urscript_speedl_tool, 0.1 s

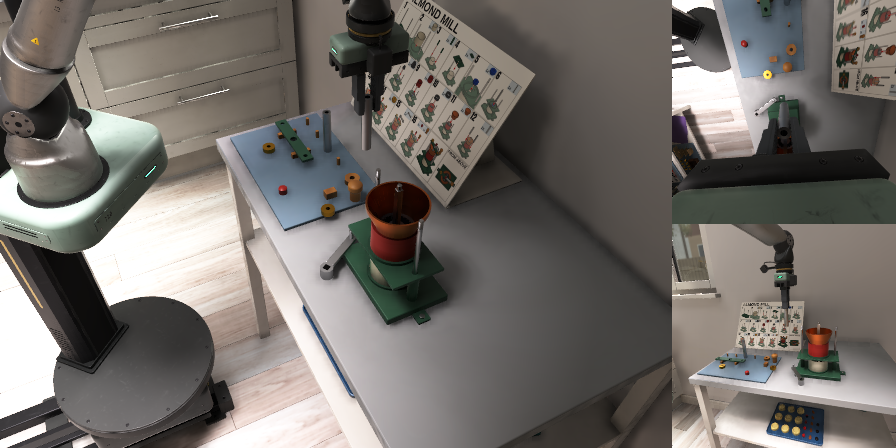R 44 524 794, 0 100 0, 91 0 40, 17. Camera 806, -1 71 71, 100 1 0

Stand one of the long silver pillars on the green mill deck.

speedl(in_tool([-0.171, -0.029, -0.061, -0.01, 0.01, -0.14]), a=5)
rq_move(254)
